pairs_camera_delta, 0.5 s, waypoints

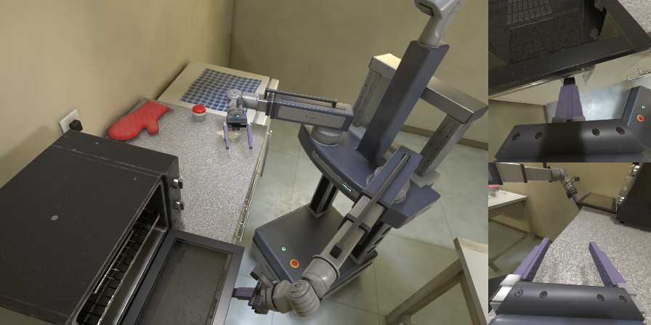R -19 -66 1136, 10 88 -47, -99 2 -17, 80. L -33 370 829, -70 25 67, 43 -60 68, 0. Camera 1722, 11 -71 -69

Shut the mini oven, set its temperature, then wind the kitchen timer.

R: position x=+0 y=-1 z=+0 | L: position x=-37 y=-78 z=-59 rotation rx=+11.6 ry=-15.7 rz=+18.4 grip=+1
